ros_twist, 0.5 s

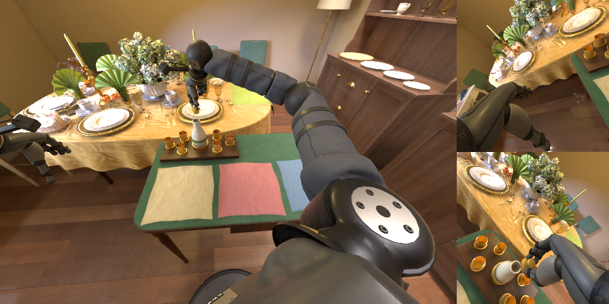R 651 -298 1051, -1 0 -100, 97 -25 -1, 12, tips 15 32 124, 24 61 125, 5 59 125, -10 43 56, -22 42 51. L 641 160 1023, 0 0 -100, -97 26 0, 96, tips 15 12 123, 21 -106 124, 4 -106 125, -13 -107 122, -28 -104 102. Base. Head -38 45. Camera 115 -50 1357, 56 -43 -71, -61 -79 0

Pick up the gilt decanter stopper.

right_twist: {linear: {x: 0.008, y: 0.014, z: -0.054}, angular: {x: 0.00, y: 0.00, z: 0.01}}
right_gripper: {position: 0.000}
right_thumb: {thumb_x: 0.000, thumb_y: 0.000, thumb_z: 0.000}
right_index: {index_x: 0.000, index_y: 0.000, index_z: 0.000}
right_middle: {middle_x: 0.000, middle_y: 0.000, middle_z: 0.000}
right_ring: {ring_x: 0.000, ring_y: 0.000, ring_z: 0.000}
right_little: {little_x: 0.000, little_y: 0.000, little_z: 0.000}
left_twist: {linear: {x: 0.000, y: 0.000, z: 0.000}, angular: {x: 0.00, y: 0.00, z: 0.00}}
left_gripper: {position: 0.096}
left_thumb: {thumb_x: 0.000, thumb_y: 0.000, thumb_z: 0.000}
left_index: {index_x: 0.000, index_y: 0.000, index_z: 0.000}
left_middle: {middle_x: 0.000, middle_y: 0.000, middle_z: 0.000}
left_ring: {ring_x: 0.000, ring_y: 0.000, ring_z: 0.000}
left_little: {little_x: 0.000, little_y: 0.000, little_z: 0.000}
cmd_vel: {linear: {x: 0.000, y: 0.000}, angular: {z: 0.000}}
head: {pan: 0.00, tilt: 0.00}
